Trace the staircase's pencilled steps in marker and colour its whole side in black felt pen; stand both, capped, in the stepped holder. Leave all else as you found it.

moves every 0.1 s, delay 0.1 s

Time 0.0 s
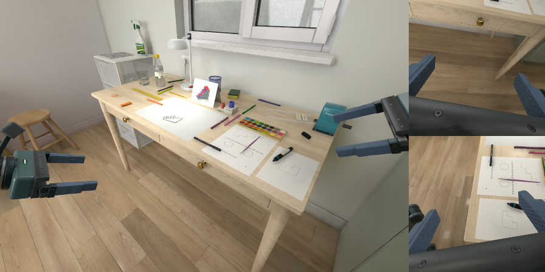C535 R575555328430557542543487589110e628573250 L432580324564554555566498425110e377579228

hold
B501501499
B505504498
B510508496
B516513494
B521517492
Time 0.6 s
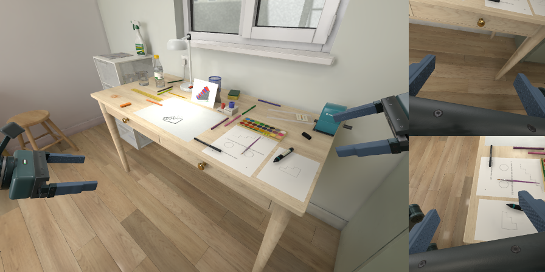C535 R575555328430557542543487589110e628573251 L432580324564554555566498425110e377579229

B526521491
B531524489
B535528487
B539531485
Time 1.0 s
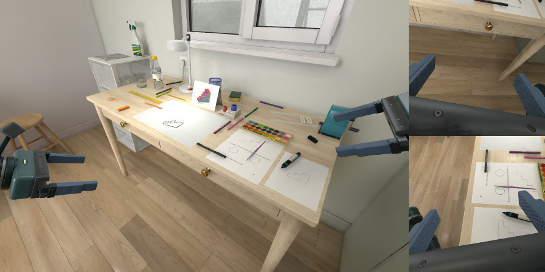C535 R575555328430557542543487589110e627573252 L432580325564554555566498425110e376579230

B541533485
B545535484
B547537483
B549538482
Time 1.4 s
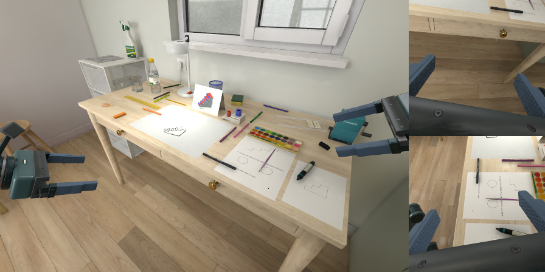C535 R575555328430557542543487589110e628573250 L432580325564554555566498425110e377579228

B549538481
B549538481
B549539481
B549539482
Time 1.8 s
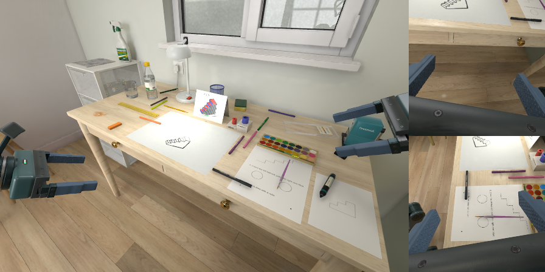C535 R575555328430557542543487589110e626573252 L432580324564554554566498425110e375579231

B547537483
B546536483
B544534484
B541532485
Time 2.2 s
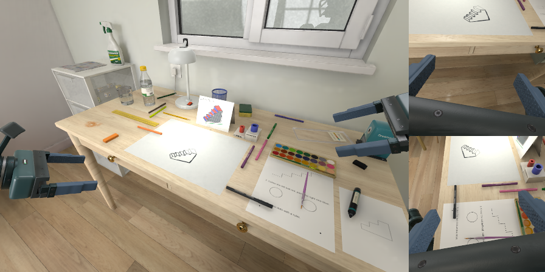C535 R575555328430557542543487589110e627573252 L432580324564554554566498425110e376579231

B537530486
B533527487
B529523489
B524519491
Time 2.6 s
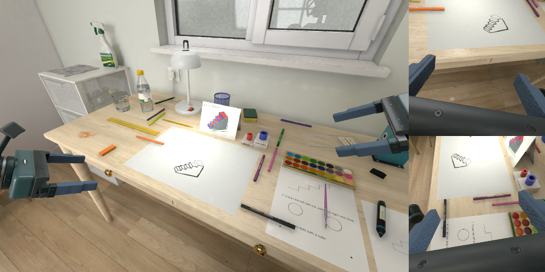C535 R575555328430557542543487589110e629573250 L432580324564554554566498425110e377579228

B519515493
B514511495
B509507497
hold
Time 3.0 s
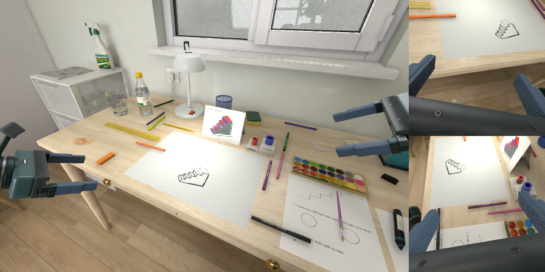C535 R575555328430557542543487589110e629573250 L432581324564554554566498425110e377579228

hold
hold
hold
hold
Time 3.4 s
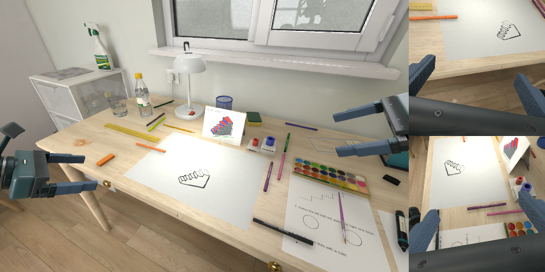C535 R575555328430557542543487589110e628573250 L432580324564554554566498425110e377579228

R503503499499504500460 L500500500500500500460
R507507497498508500460 L500500500500500500460
R512513494496514500460 L500500500500500500460
R517519491494519500460 L500500500500500500460
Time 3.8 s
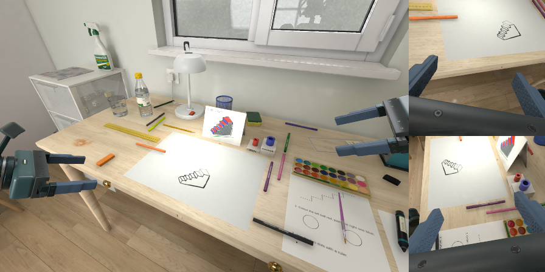C535 R577557327433558546550489586090e629575246 L432580324564554554566498425095e377579228

R523524489492525501460 L500500500500500500460
R526528488491529501463 L500500500500500500460
R528530487491532501500 L500500500500500500464
R528529486491531500500
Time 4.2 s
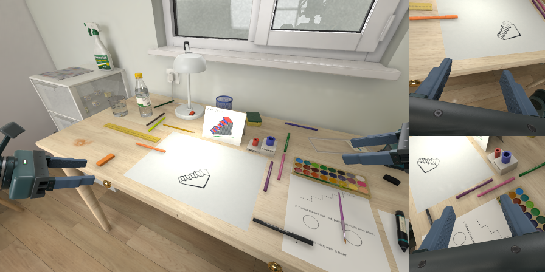C535 R587567323452563561578498563054e626583233 L432580324564554554566498425059e377579228

R529530485491531500500
R529530484491531500500
R529530484490531501500
R530529483490532501500
